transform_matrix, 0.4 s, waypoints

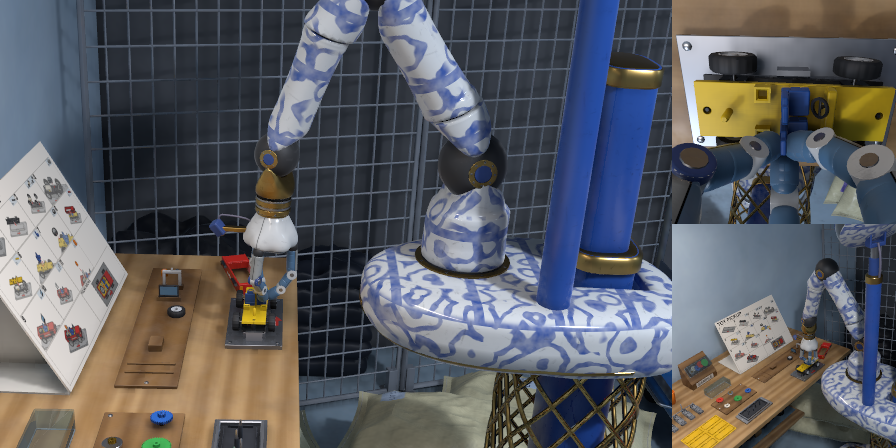R 390 -13 67, 5 0 -100, -45 -89 -2, 1, tips 0 -9 146, 8 4 146, -6 4 145. Base. Camera 317 1403 765, -3 -93 -37, -100 1 5
matrix: 0.893 -0.448 0.049 0.390 -0.448 -0.894 -0.002 -0.013 0.045 -0.020 -0.999 0.067; gripper: 0.001; thumb: 0.000 -0.009 0.146; index: 0.008 0.004 0.146; middle: -0.006 0.004 0.145
base: 0.000 0.000 0.000

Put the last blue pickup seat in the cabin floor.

matrix: 0.893 -0.448 0.049 0.390 -0.449 -0.894 -0.002 -0.013 0.045 -0.020 -0.999 0.064; gripper: 0.002; thumb: 0.000 -0.010 0.146; index: 0.009 0.005 0.145; middle: -0.007 0.004 0.145
